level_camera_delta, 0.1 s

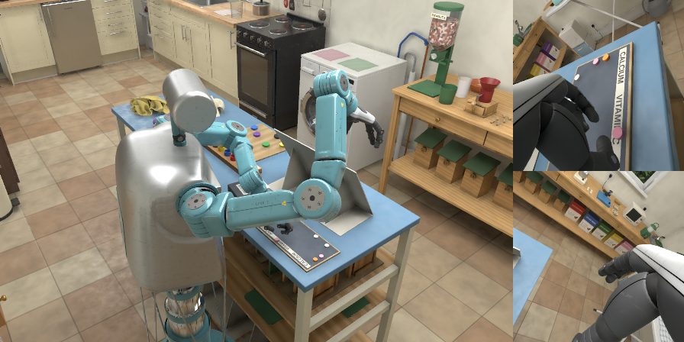R 271 603 1053, 0 100 0, 94 0 35, 96, tips 15 -12 123, 21 106 124, 4 106 125. L 72 1054 1211, -1 100 0, -95 -1 31, 12, tips 17 -28 106, 17 -66 108, 7 -43 74. Base. Camera 1090, 0 55 84, 100 0 0

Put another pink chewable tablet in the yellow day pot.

R500500500 L500515492499502499501t500500500i500500500m500500500 B500500500
